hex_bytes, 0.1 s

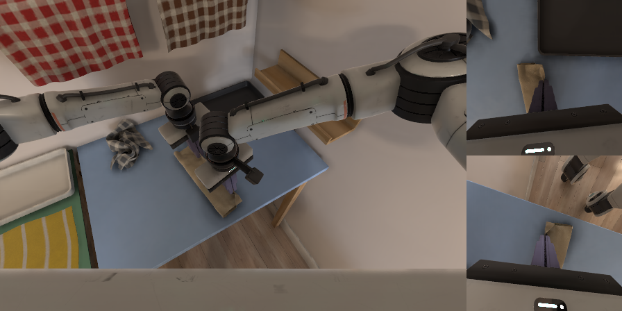R -7 534 252, 8 99 7, -76 11 -64, 2. L -110 535 375, 6 99 9, 77 -11 63, 2. Base. Head 0 56. Camera 572, 0 83 56, 100 0 0

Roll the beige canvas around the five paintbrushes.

8067E07FD800800800FFF7FC81F7FE7F17FF80EFFF800800800800800
